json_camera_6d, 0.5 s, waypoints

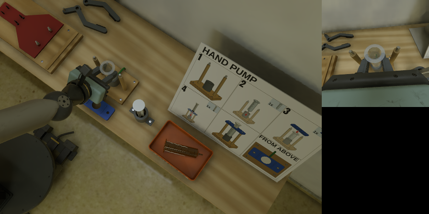R -161 -109 960, 46 -48 75, 81 56 -14, 30. Camera 1027, 0 -24 -97
{"arm": {"position": [-0.161, -0.109, 0.960], "rotation": [0.356, -0.671, -0.650, 0.815, 0.564, -0.136], "gripper": 0.030}}

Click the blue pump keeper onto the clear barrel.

{"arm": {"position": [-0.176, -0.094, 0.939], "rotation": [0.340, -0.699, -0.629, 0.824, 0.543, -0.158], "gripper": 0.044}}
